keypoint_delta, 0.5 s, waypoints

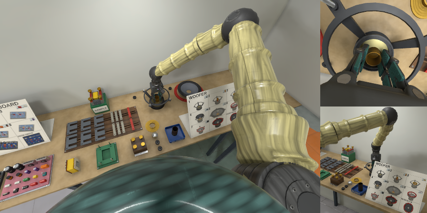R -25 772 688, 0 100 1, -94 1 -35, 36. Base. Head -19 52. Camera 846, 0 79 62, 100 0 0

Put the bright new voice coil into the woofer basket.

R500500499514501505487501496 B500500500
